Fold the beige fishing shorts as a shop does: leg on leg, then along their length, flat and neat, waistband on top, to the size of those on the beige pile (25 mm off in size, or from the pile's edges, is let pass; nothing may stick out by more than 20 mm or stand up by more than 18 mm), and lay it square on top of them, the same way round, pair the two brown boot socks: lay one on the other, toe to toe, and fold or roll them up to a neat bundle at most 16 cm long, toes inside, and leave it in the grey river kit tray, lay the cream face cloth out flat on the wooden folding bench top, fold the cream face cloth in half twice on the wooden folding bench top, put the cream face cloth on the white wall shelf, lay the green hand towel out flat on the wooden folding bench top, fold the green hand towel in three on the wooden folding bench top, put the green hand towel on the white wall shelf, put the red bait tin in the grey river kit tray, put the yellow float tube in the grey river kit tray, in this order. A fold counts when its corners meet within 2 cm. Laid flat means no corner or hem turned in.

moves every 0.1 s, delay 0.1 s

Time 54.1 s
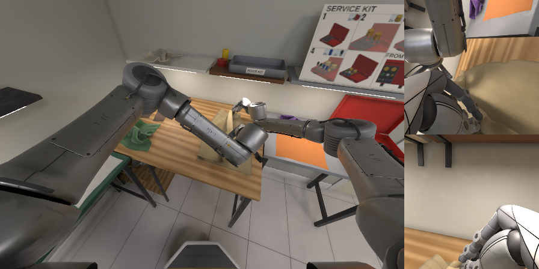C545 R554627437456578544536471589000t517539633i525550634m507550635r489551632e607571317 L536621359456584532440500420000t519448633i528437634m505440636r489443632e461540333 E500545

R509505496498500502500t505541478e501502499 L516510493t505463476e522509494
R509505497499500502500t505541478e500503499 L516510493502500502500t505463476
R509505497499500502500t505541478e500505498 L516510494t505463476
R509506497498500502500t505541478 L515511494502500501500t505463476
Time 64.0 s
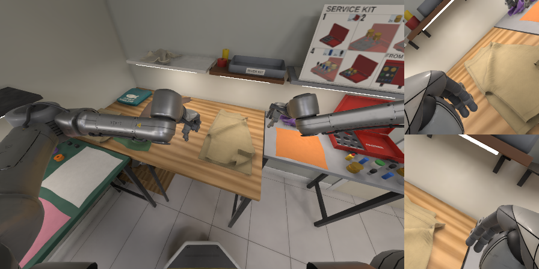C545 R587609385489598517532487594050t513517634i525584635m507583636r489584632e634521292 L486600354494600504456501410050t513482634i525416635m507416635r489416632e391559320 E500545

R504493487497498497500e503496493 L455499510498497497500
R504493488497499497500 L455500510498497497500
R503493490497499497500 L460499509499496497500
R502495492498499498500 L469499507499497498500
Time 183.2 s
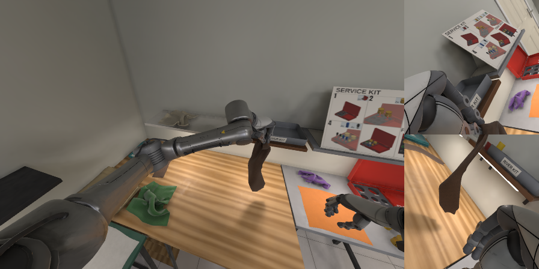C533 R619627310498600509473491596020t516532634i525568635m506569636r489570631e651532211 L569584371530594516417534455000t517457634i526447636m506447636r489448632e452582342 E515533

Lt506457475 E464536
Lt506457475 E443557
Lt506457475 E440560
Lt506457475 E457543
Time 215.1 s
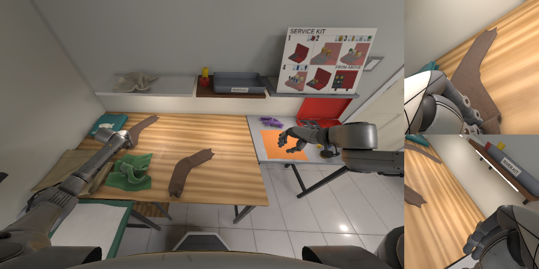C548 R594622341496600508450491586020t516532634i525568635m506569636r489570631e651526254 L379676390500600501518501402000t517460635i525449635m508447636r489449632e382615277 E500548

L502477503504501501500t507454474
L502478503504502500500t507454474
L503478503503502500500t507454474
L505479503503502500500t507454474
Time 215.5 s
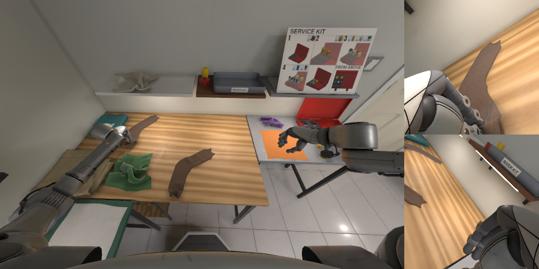C548 R594622341496600508450491586020t516532634i525568635m506569636r489570631e651527254 L380667392499600506515506401000t517460635i525449635m508447636r489449632e379613276 E500548

L506479503503502500500t507454474
L506478502503503500500t507454474
L507478502503503500500t507454474
L508479501503502500500t507454474
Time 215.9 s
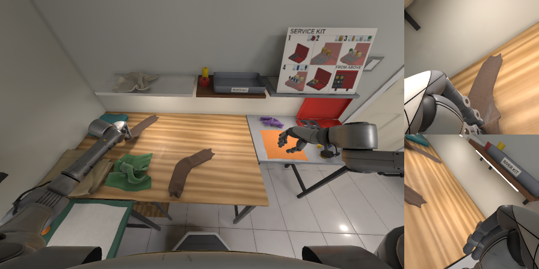C548 R594622341496600508450491586020t516532634i525568635m506569636r489570631e651527254 L382658393499599510511510401000t517460635i525449635m508447636r489449632e377611275 E500548

L507482501502502500500t507454474
L505486500502502500500t507454474
L503492500t507454475
Lt507454475
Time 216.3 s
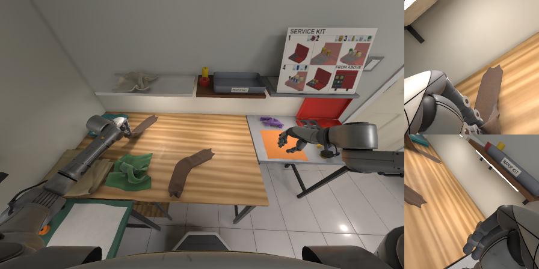C548 R594622341496600508450491586020t516532634i525568635m506569636r489570631e651527254 L385652394499599514509514401000t517460635i525449635m508447636r489449632e376610275 E500548

Lt507454474
Lt507454474
Lt507454474
Lt507454474
Lt507454474
Lt507454474
Lt507454474
Lt507454474
Lt507454474
Lt507454474
Lt507454474
Lt507454474
Lt507454474
Lt507454474
Lt507454474
Lt507454474
Lt507454474
Lt507454474
Lt507454474
Lt507454474
Lt507454474
Lt507454474
Lt507454474
Lt507454474
Lt507454474
Lt507454474
Lt507454474
Lt507454474
Lt507454474
Lt507454474
Lt507454474
Lt507454474
Lt507454474
Lt507454474
Lt507454474
Lt507454474
Lt507454474
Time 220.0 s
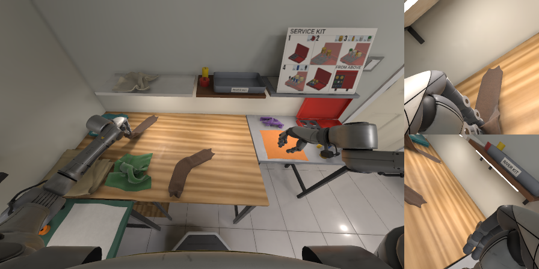C548 R594622341496600508450491586020t516532634i525568635m506569636r489570631e651527254 L385652394499599514509514401000t517460635i525448635m508447636r489449632e375610275 E500548

Lt507454474
Lt507454474
Lt507454474
Lt507454474
Lt507454474
Lt507454474
Lt507454474
Lt507454474
L501496499t507454474
L504488499501501500500t507454474
L508478500502503500500t507454474
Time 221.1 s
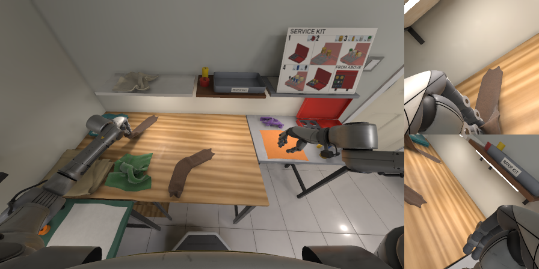C548 R594622341496600508450491586020t516532634i525568635m506569636r489570631e651527254 L386651394499599514509514401000t517460635i525448635m508447636r489449632e375610275 E500548

L512469501503505500500t507454474
L516463502503505500500t507454474
L517461501503505500500t507454474
L518462501503506500500t507454474
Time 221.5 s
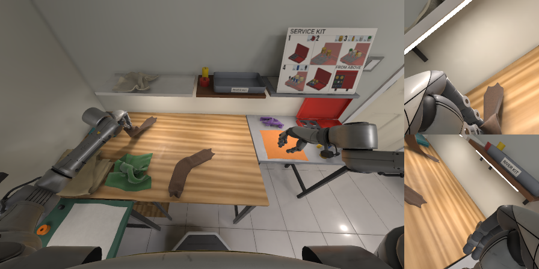C548 R594622341496600508450491586020t516532634i525568635m506569636r489570631e651527254 L391638395500598518502518402000t517460635i525448635m508447636r489449632e373607276 E500548

L519464500503506500500t507454474
L519465500503506499500t507454474
L520466499503506499500t507454474
L521467499503507500500t507454474
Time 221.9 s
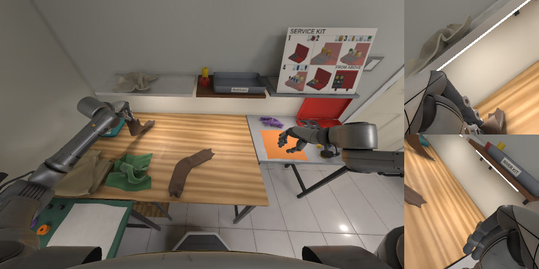C548 R594622341496600508450491586020t516532634i525568635m506569636r489570631e651527254 L400623396502597523494523403000t517460635i525449635m508447636r489449632e371602278 E500548

L522469497502508500500t507454474
L522469497502509499500t507454474
L523469497501510499500t507454474e495482512
L525469497500511500500t507454474
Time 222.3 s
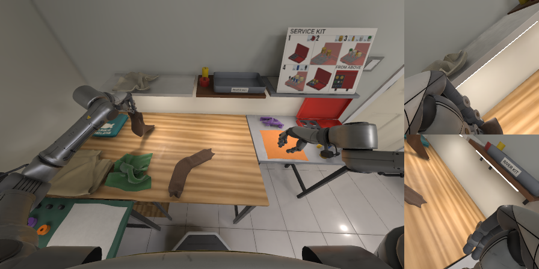C548 R594622341496600508450491586020t516532634i525568635m506569636r489570631e651527254 L409609395505597525482526405000t517460635i525449635m508447636r489449632e369597281 E500548

L526468497500512500500t507454474
L528467497500512499500t507454474
L529468496500512499500t507454474
L529470496500512499500t507455474
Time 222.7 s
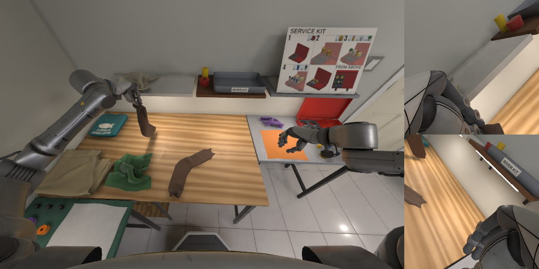C548 R594621341496600508450491586020t516532634i525568635m506569636r489570631e651526254 L421596394509597524467526409000t517460635i525449635m508447636r489449632e368589287 E500548

L530472497500512500500t507455474
L530474497500511500500t507455474
L531478496500511499500t507455475
L531482496500512499500t507455475
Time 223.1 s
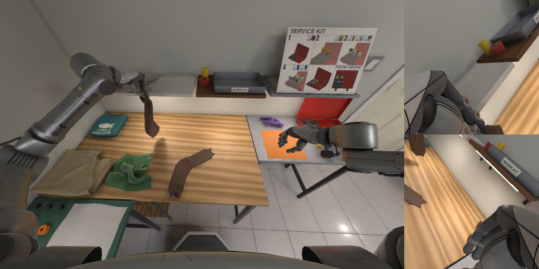C548 R594621341496600508450491586020t516532634i525568635m506569636r489570631e651526254 L434585393512597523452526416000t517460635i525449635m508447636r489449632e370583295 E500548

L530486497500512500500t507455475
L530491497500512500500t507455475
L530495496500511499500t507455475
L530498496500511499500t507455475
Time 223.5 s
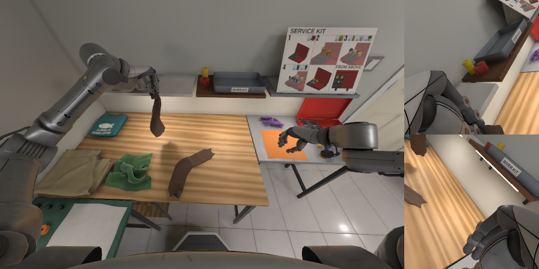C548 R594621341496600508450491586020t516532634i525568635m506569636r489570631e651526254 L448580392516597520438525426000t517460635i525449635m508447636r489449632e375579302 E500548

L530499497500511499500t507455475
L529499497500510500500t507455475
L530498497500510500500t507455475
L530499497500510499500t507455475
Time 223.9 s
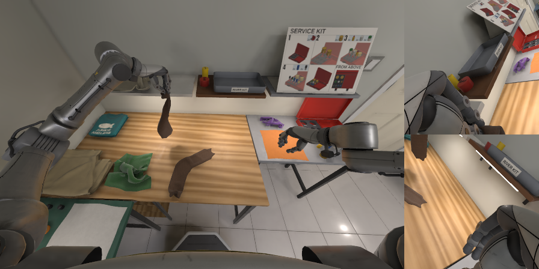C548 R594621341496600508450491586020t516532634i525568635m506569636r489570631e651526254 L461580391519597517427525436000t517460635i525449635m508447636r489449632e381579308 E500548

L531499497500511499500t507455475
L530499497500511500500t507455475
L531499496500511500500t507455474
L531499497500510499500t506455475
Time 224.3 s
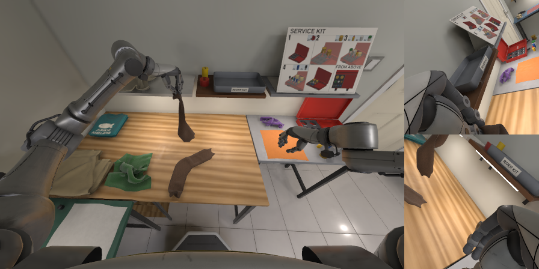C548 R594621341496600508450491586020t516532634i525568635m506569636r489570631e651526254 L474580390521597513418525448000t517460635i525449635m508447636r489449632e388578314 E500548

L530498497501510499500t506455475
L531499497501510500500t506455475
L531499497500510500500t506455475
L531499497500511500500t506455475
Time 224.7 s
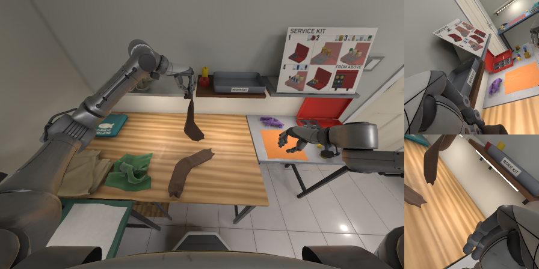C548 R594621341496600508450491586020t516532634i525568635m506569636r489570631e651526254 L488580389523597510411525461000t517460635i525449635m508447636r489449632e397577320 E500548

L531499497500511499500t506455475
L529498497500509499500t506455475
L523499497500507500500t506455475
L515499498501505500500t506455475
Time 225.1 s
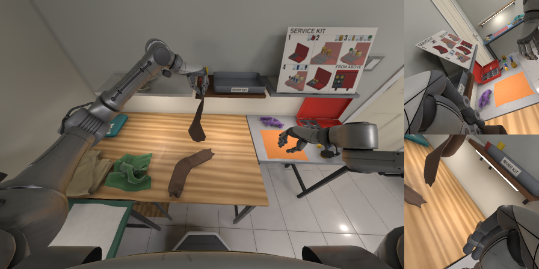C548 R594621341496600508450491586020t516532634i525568635m506569636r489570631e651526254 L501580388525597506407526475000t517460635i525449635m508447636r489449632e407575325 E500548

L506499498t506455475
Lt506455475
Lt506455475
Lt506455475
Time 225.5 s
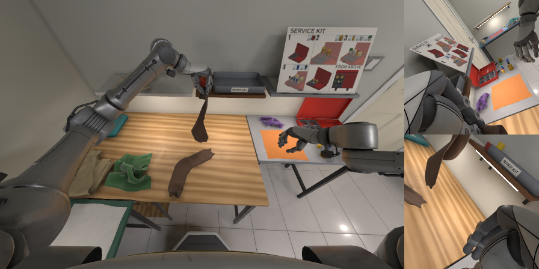C548 R594621341495600508450491586020t516532634i525568635m506569636r489570631e651526254 L504580388525597506406526478000t517460635i525449635m508447636r489449632e410574326 E500548

Lt506455475
Lt506455475
Lt506455475
Lt506455475
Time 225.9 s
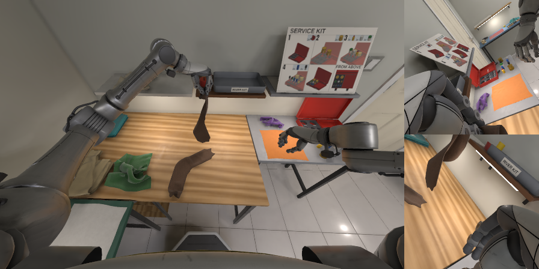C548 R594621341495600508450491586020t516532634i525568635m506569636r489570631e651526254 L504580388525597506406526478000t517460635i525449635m508447636r489449632e410574326 E500548

Lt506455475
Lt506455475
Lt506455475
Lt506455475
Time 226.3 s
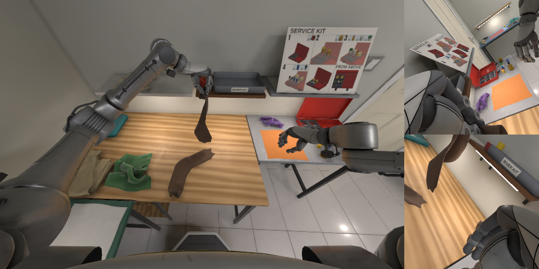C548 R594621341495600508450491586020t516532634i525568635m506569636r489570631e651526254 L504580388525597506406526478000t517460635i525449635m508447636r489449632e410574326 E500548

Lt506455475
Lt506455475
Lt506455475
Lt506455475
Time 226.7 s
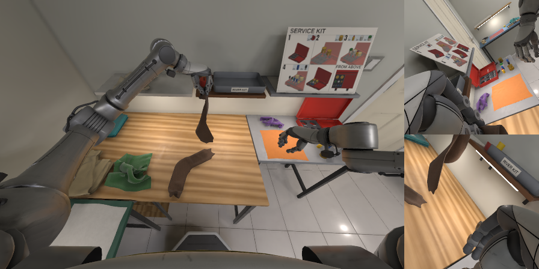C548 R594621341495600508450491586020t516532634i525568635m506569636r489570631e651526254 L504580388525597506406526478000t517460635i525449635m508447636r489449632e410574326 E500548

Lt506455475
Lt506455475
Lt506455475
Lt506455475
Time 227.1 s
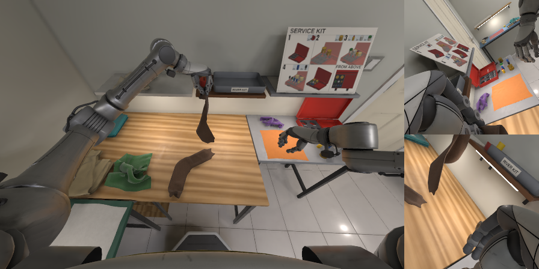C548 R594621341495600508450491586020t516532634i525568635m506569636r489570631e651526254 L504580388525597506406526478000t517460635i525449635m508447636r489449632e410574326 E500548

Lt506455475
Lt506455475
Lt506455475
Lt506455475
Lt506455475
Lt506455475
Lt506455475
Lt506455475
Lt506455475
Lt506455475
Lt506455475
Lt506455475
Lt506455475
Lt506455475
Lt506455475
Lt506455475
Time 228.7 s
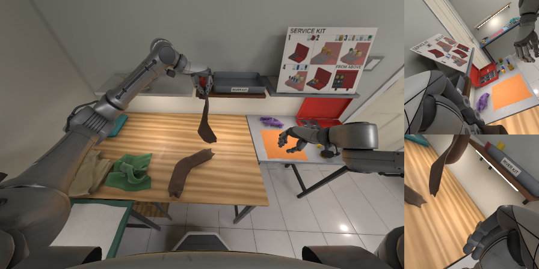C548 R594621341495600508450491586020t516532634i525568635m506569636r489570631e651526254 L504580388525597506406526478000t517460635i525449635m508447636r489449632e410574326 E500548

Lt506455475
Lt506455475
Lt506455475
Lt506455475
Lt506455475
Lt506455475
Lt506455475
Lt506455475
Lt506455475
Lt506455475
Lt506455475
Lt506455475
Lt506455475
Lt506455475
Lt506455475
Lt506455475
Lt506455475
Lt506455475
Lt506455475
Lt506455475
Lt506455475
Lt506455475
Lt506455475
Lt506455475
Lt506455475
Lt506455475
Lt506455475
Lt506455475
Lt506455475
Lt506455475
Lt506455475
Lt506455475
Lt506455475
Lt506455475
Lt506455475
Lt506455475
Lt506455475
Lt506455475
Lt506455475
Lt506455475
Lt506455475
Lt506455475
Lt506455475
Lt506455475
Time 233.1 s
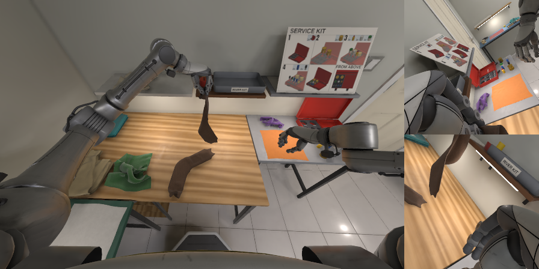C548 R594621341495600508450491586020t516532634i525568635m506569636r489570631e651526254 L504580388525597506406526478000t517460635i525449635m508447636r489449632e410574326 E500548

Lt506455475
Lt506455475
Lt506455475
Lt506455475
Lt506455475
Lt506455475
Lt506455475
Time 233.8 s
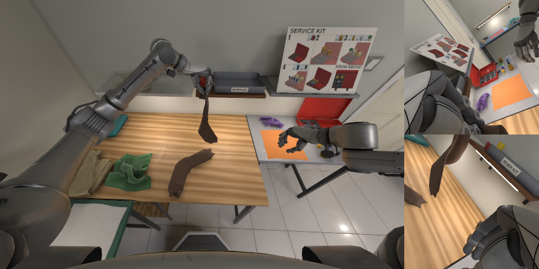C548 R594621341495600508450491586020t516532634i525568635m506569636r489570631e651526254 L504580388525597506406526478000t517460635i525449635m508447636r489449632e410574326 E500548

Lt506455475
Lt506455475
Lt506455475
Lt506455475
Lt506455475
Lt506455475
Lt506455475
Lt506455475
Lt506455475
Lt506455475
Lt506455475
Lt506455475
Lt506455475
Lt506455475
Lt506455475
Lt506455475
Lt506455475
Lt506455475
Lt506455475
Lt506455475
Lt506455475
L499499499500501500500t506455475
L500500499500502500500t506455475
L500501500500503500500t506455475
L501502500500505500500t506455475
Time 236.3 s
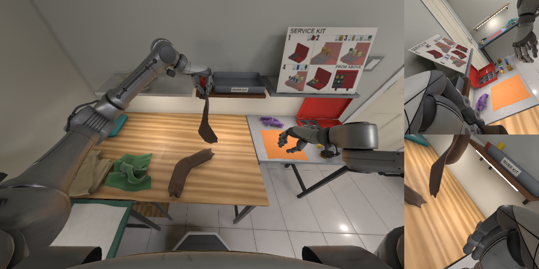C548 R594621341495600508450491586020t516532634i525568635m506569636r489570631e651526254 L505580388525597506406526479000t517460635i525449635m508447636r489449632e411574327 E500548

L502503500500507501500t506455475
L502503500500507501500t506455475
L502503500500507501500t506455475
L501503500500507501500t506455475
